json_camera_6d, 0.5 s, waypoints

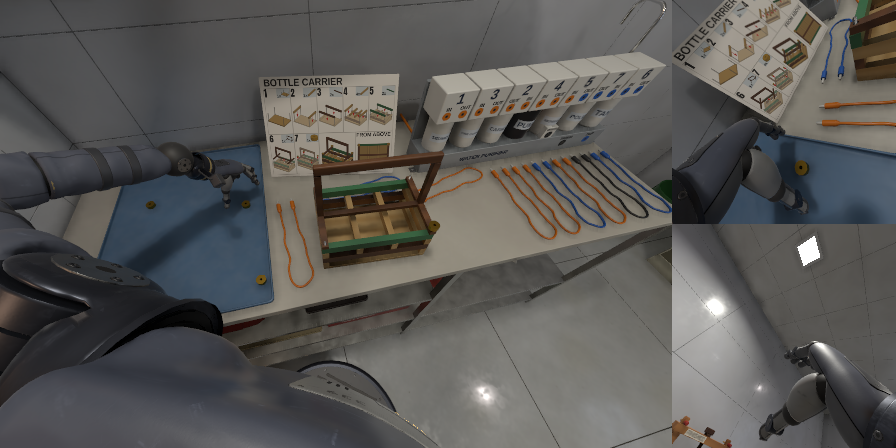R 137 -373 -62, 23 -79 57, -5 -60 -80, 96, tips 15 -12 123, 21 106 124, 4 106 125, -13 107 122, -28 104 102. L -281 -94 767, 0 57 82, -55 69 -48, 96, tips 15 10 124, 24 -104 125, 6 -105 126, -10 -40 66, -21 -39 60. Base. Head 25 55. Camera 643, 0 -57 -82
{"right": {"position": [0.137, -0.373, -0.062], "rotation": [-0.972, -0.158, 0.173, -0.046, -0.597, -0.801], "gripper": 0.096, "thumb": [0.015, -0.012, 0.123], "index": [0.021, 0.106, 0.124], "middle": [0.004, 0.106, 0.125], "ring": [-0.013, 0.107, 0.122], "little": [-0.028, 0.104, 0.102]}, "left": {"position": [-0.281, -0.094, 0.767], "rotation": [0.836, 0.449, -0.316, -0.549, 0.686, -0.477], "gripper": 0.096, "thumb": [0.015, 0.010, 0.124], "index": [0.024, -0.104, 0.125], "middle": [0.006, -0.105, 0.126], "ring": [-0.010, -0.040, 0.066], "little": [-0.021, -0.039, 0.060]}, "base": [0.000, 0.000, 0.000], "head": [0.429, 0.961]}

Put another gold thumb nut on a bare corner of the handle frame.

{"right": {"position": [0.136, -0.373, -0.062], "rotation": [-0.972, -0.158, 0.173, -0.046, -0.597, -0.801], "gripper": 0.096, "thumb": [0.015, -0.012, 0.123], "index": [0.021, 0.106, 0.124], "middle": [0.004, 0.106, 0.125], "ring": [-0.013, 0.107, 0.122], "little": [-0.028, 0.104, 0.102]}, "left": {"position": [-0.281, -0.086, 0.779], "rotation": [0.836, 0.449, -0.316, -0.549, 0.686, -0.478], "gripper": 0.049, "thumb": [0.015, -0.018, 0.124], "index": [0.024, -0.079, 0.126], "middle": [0.006, -0.080, 0.125], "ring": [-0.010, -0.040, 0.065], "little": [-0.021, -0.039, 0.060]}, "base": [0.000, 0.000, -0.001], "head": [0.431, 0.959]}
